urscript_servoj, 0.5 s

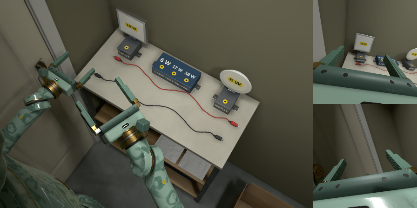R joints 37 40 -38 134 -96 19 -18, 367 -13 1373, 25 92 29, 97 -23 -12, 110. L joints -9 6 -3 118 -7 -25 -155, 495 255 1092, 100 3 -7, 3 -100 1, 110. Torso joints 483. Base. Camera 138 -371 2166, 34 26 -91, 61 -79 0
servoj([0.6464, 0.6948, -0.6657, 2.3407, -1.6815, 0.3265, -0.3181]) # right
rq_move(0) # right
servoj([-0.1506, 0.0992, -0.0441, 2.0525, -0.1195, -0.4381, -2.7127]) # left
rq_move(0) # left
set_torso([0.483])
set_base([0.000, 0.000, 0.0000])

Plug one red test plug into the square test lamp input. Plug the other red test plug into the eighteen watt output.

servoj([0.3493, 0.4685, -0.5587, 2.2465, -1.0034, -0.4232, -0.9900]) # right
servoj([-0.1498, 0.1002, -0.0446, 2.0570, -0.1174, -0.4430, -2.7117]) # left
set_torso([0.481])
